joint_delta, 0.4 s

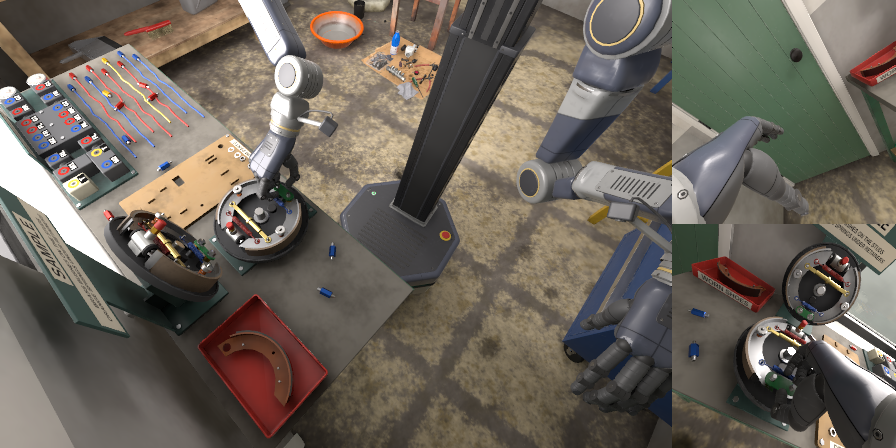R joints 58 80 -120 116 26 -57 97, 442 -181 59, 0 14 -99, 99 -16 -2, 11, tips 17 28 106, 18 66 108, 7 44 73, -10 41 64, -22 39 57. L joints 58 17 -12 114 39 -86 -32, 443 404 163, 29 0 -96, -96 0 -29, 96, tips 15 12 123, 21 -106 124, 4 -106 125, -13 -107 122, -28 -104 102. Torso joints 602. Base. Camera 700 138 640, -40 -27 -88, -59 81 2

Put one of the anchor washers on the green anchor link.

R561566507536543534467499t500499500i500500500m500500500r500499502l500500502 L501495500499500504496500 T503
